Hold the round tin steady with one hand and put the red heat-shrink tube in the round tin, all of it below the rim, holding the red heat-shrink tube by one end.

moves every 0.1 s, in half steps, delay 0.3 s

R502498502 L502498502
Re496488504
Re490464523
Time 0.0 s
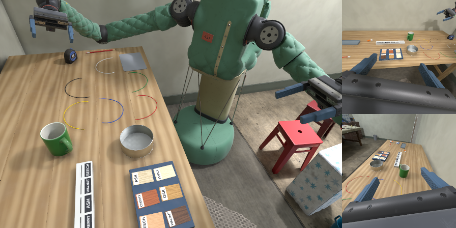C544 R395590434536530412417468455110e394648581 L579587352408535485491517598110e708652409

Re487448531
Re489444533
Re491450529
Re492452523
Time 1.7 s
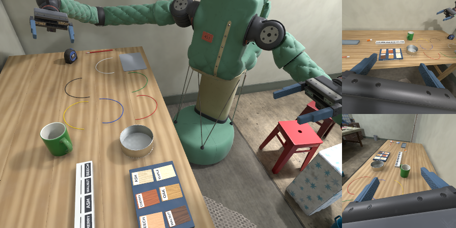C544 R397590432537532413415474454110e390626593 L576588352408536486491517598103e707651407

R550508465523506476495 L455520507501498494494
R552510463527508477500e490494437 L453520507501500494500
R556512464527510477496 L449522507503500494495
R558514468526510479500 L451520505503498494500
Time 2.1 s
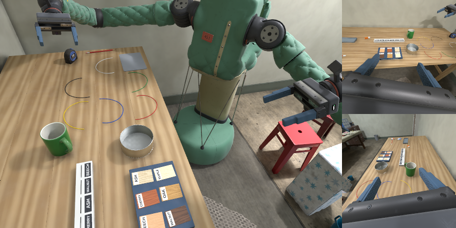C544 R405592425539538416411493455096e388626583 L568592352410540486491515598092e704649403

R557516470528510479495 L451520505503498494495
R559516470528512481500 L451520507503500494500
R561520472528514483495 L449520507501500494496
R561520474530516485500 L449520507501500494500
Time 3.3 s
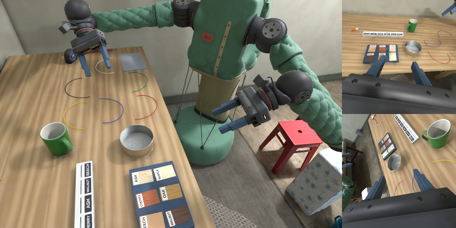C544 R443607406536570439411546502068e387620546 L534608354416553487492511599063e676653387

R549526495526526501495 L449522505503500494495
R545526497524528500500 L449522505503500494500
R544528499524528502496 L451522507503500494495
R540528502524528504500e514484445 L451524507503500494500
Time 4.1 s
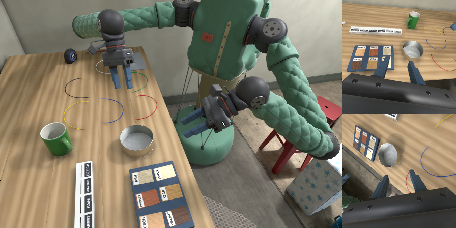C544 R463620402516590460423537553049e391612523 L511619356421561489492508599042e654657381

R525532507517530512496 L453528507503498492494
R521534508515532514500 L453528505503498492500
R517534508512530515500 L455528505503500492500
R513534507510528515500e518496460 L457528504503500492500
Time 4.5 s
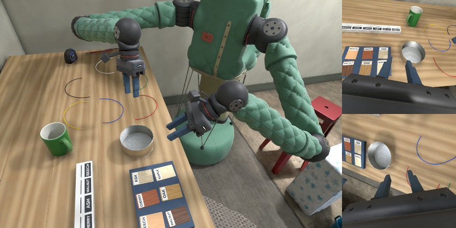C544 R469627402501596472436522573040e395610512 L500626357425566490492506600030e643658379

R509534507509528515500e516482465 L461528504503500492500
R507534507507524515500e513464471 L467528505505498490500
R504530504505520515500e508456479 L474522503505498492497
R501526506503518512500e510466479 L480522502503500494500
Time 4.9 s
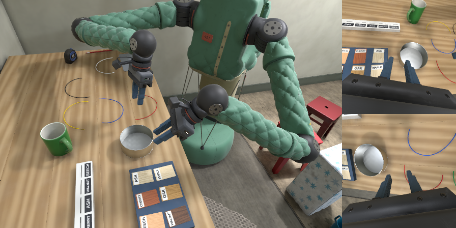C544 R473635404485597482452509588040e399607504 L490633357429570492492504600030e634659378

R502522504501514510500e512480479 L484520502503500494497
R500518504499512510500e510482485 L486514503503500494500e486498501
R499518506499510508500e507486487 L490512503e478510502
R500510504502506504500e507484489 L494506501500500496500
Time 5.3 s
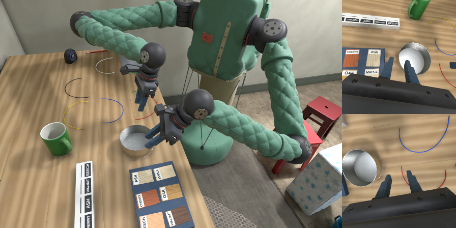C544 R473642404473596488466502594040e401598500 L485638357434574494491501600027e629659378

R500502502e507482491 L498504502
R500498502500502500500e502492496
hold
hold
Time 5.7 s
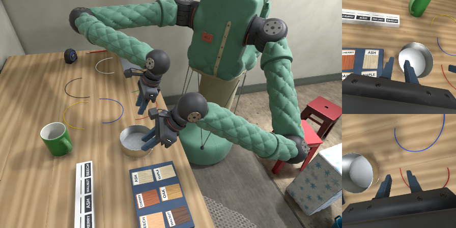C544 R473646405467594491472500596040e402593498 L483641357436577494491500600027e626660378

hold
hold
hold
R502496504 L500494504
hold
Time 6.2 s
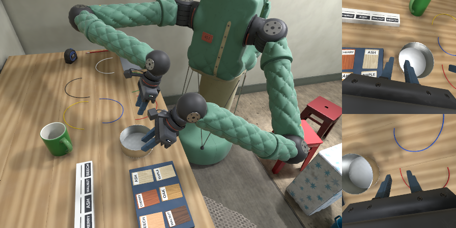C544 R473646405467594491472500596040e402593498 L483642357436577494491500600027e626660378

L500494504
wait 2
R500500502501500494497 L498502502
R500504502503500486495 L494506501
R498510504506500477500 L488512503
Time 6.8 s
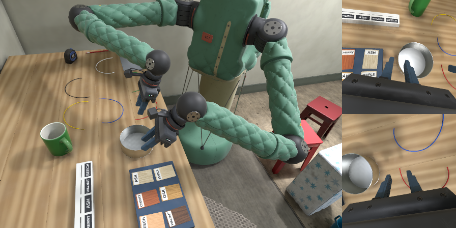C544 R473646405467594491472500596040e402593498 L483641358436577494491500600027e626660378

R498516504507502469495 L484516502500500500497
R496524504510502465500 L482518502
R498528504510502463495 L482518502
R498530504510502465500 L482518500
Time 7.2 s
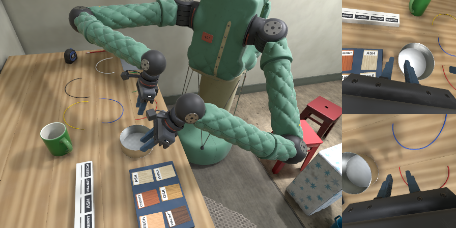C544 R473648405480598494472500596030e399598502 L481644358436577495491500600027e625661379

R500530504509502467495 L484518500
R500528502507502473500 L486516501
R500524500504502480496 L488512501
R502516502503500488500 L492508501500500500497
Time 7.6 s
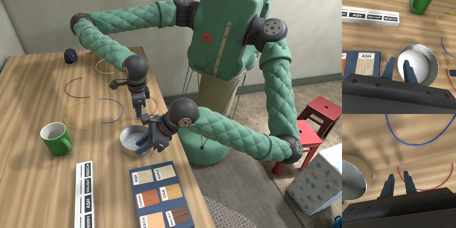C544 R472655405506600502474500597020e397608508 L477648357436577495491500600024e622663380

R502508502501500494500 L496504502500500500497
R502502502500500498500
hold
hold
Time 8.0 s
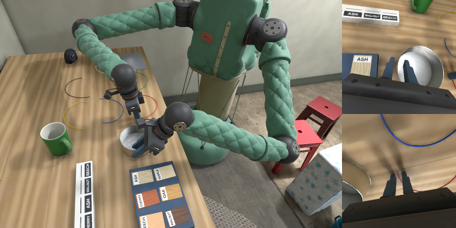C544 R472660405519598505475500597016e396613510 L474652357436577495492500600021e621664380

R502500502500500500495 L502498500500500500495
hold
R502500502500500500495 L500496502500500500495
R502500500500500500497
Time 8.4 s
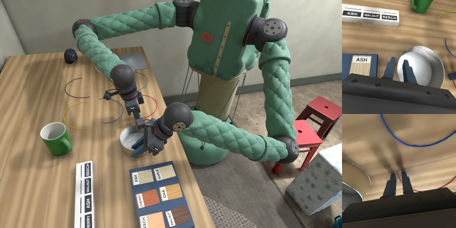C544 R472660405520598505475500597016e396613510 L474652357436577495492500600016e621664380

L502496502500500500497
R502500500500500500497
L502498500500500502497
hold
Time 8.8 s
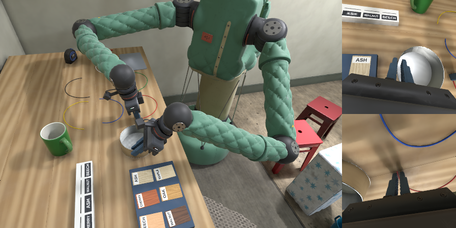C544 R472660406520598505475500597006e396613510 L474652357436577495492500600006e621664380

hold
R502500502500500500497
hold
L500498502500500500504
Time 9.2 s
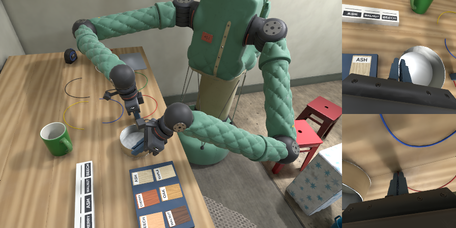C544 R472660405520598505475500597002e396613510 L474652357436576495492500600005e621664380

R502500502500500502504
hold
R502500500500500500504
hold
hold
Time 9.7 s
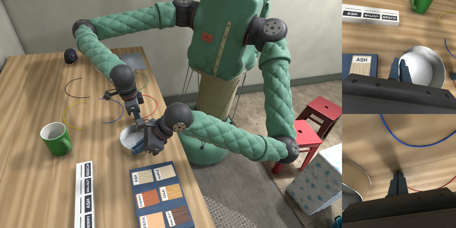C544 R472660405520598505475500597002e396613510 L474652357436577495492500600005e621664380

R502490502498498500500
R500476504496496500500 L502500500
R495452506492492499500
R494432503490488497500
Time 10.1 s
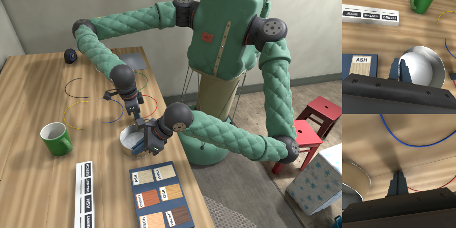C544 R472660405520598505475500597002e396613510 L474652357436577495492500600005e621664380

R494410501486484495500e495470508
R496396496484482494500e495462506
R497390488484482496500
R500392480484482496500
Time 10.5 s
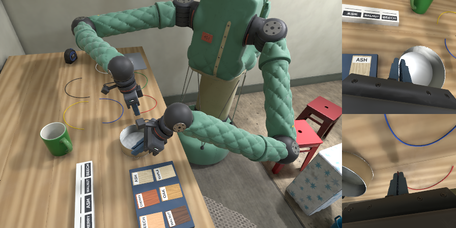C544 R471649406522598501468506594002e394608513 L474652357436576495492500600005e621664380

R503394468484480494500
R505400456484480494500
R508410443484482496500
R509420431484482496500
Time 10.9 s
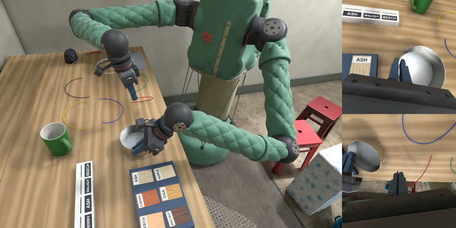C544 R470625402526596492455519587002e395599512 L474652357436576495492500600005e621664380

R508440424484484496500
R508458420486486497500
R506476426486486497500
R505490436488488497500
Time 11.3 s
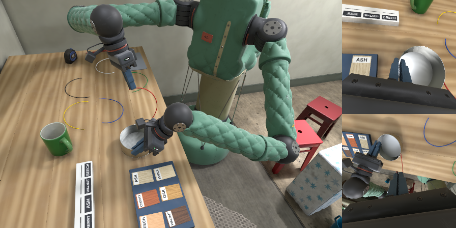C544 R471607389531594486444530577002e400594501 L474652357436576495492500600005e621664380

R501498450490492497500 L500500502
R502502460492494499500
R501502474496496500500
R501500486498498500500
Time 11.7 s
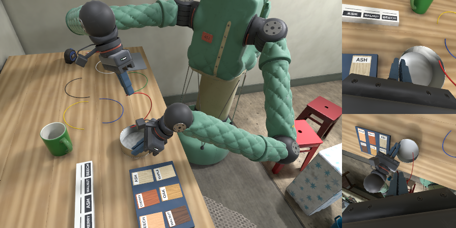C544 R472603373535592481438538568002e405594492 L474652357436576495492500600005e621664380

hold
hold
hold
hold
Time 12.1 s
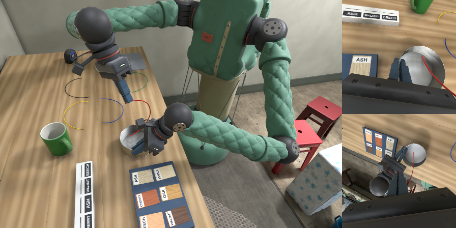C544 R472604367536591480436540566002e407595489 L474652357436576495492500600005e621664380

hold
hold
hold
hold
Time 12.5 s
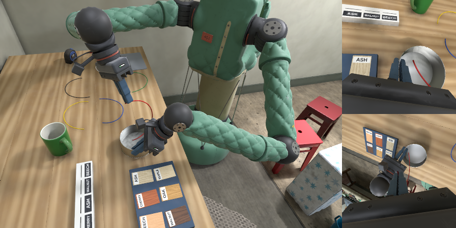C544 R472603368536591479436540566002e407595489 L474652357436576495492500600005e621664380

hold
hold
hold
hold
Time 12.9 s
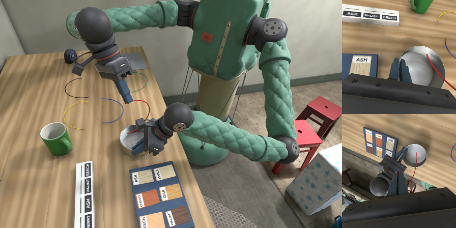C544 R472603368536591479436540566002e407595489 L474652357436576495492500600005e621664380

hold
hold
hold
hold
